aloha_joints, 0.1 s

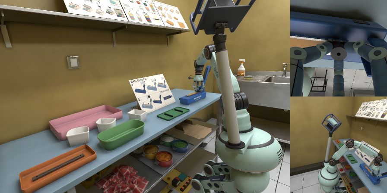R joints 44 20 85 9 67 69, 377 -351 91, 0 0 -100, -44 -90 0, 22, tips 0 -20 146, 17 9 146, -16 9 146. Torso joints 146. Base. Camera -315 979 435, 71 -65 -25, -69 -72 -7
[0.769, 0.344, 1.486, 0.156, 1.172, 1.206, 0.16, 0.000, -0.020, 0.146, 0.017, 0.009, 0.146, -0.016, 0.009, 0.146, 0.146, 0.000, 0.000, 0.000]

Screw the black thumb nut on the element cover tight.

[0.770, 0.342, 1.486, 0.156, 1.171, 1.694, 0.05, 0.000, -0.012, 0.143, 0.008, 0.005, 0.142, -0.007, 0.003, 0.142, 0.146, 0.000, 0.000, 0.000]
